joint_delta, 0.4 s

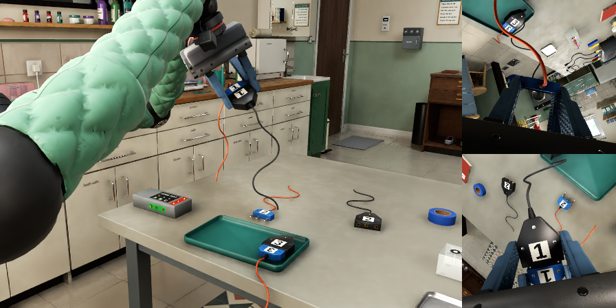R joints 95 -11 -64 93 -109 95 149, 570 432 277, 32 40 -86, -67 -54 -50, 52. L joints -33 83 72 135 95 -74 161, 540 456 289, 72 -27 -64, 66 56 50, 44. Torso joints 461. Camera 941 -304 378, -45 85 -26, 88 47 1

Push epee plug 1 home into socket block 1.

R498497504502503494499490 L495504489502490525504490
